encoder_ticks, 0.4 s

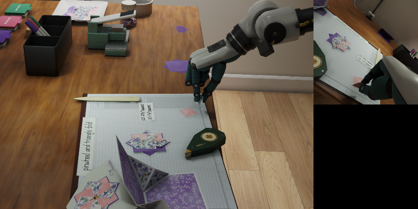R joints -17 39 92 43 -30 -6, 382 -444 798, 13 1 -99, 99 8 13, 0, tips 15 39 125, 16 52 126, 6 43 73, -10 40 64, -21 39 58. Torso joints 445. Camera 481 544 1337, 0 -87 -50, -100 -2 3
1860,2496,3095,2536,1702,1981,0,15,39,125,16,52,126,6,43,73,-10,40,64,-21,39,58,445

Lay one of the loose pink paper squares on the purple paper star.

1891,2479,3111,2505,1629,1999,0,16,53,120,19,38,120,6,43,69,-10,40,60,-20,39,55,445
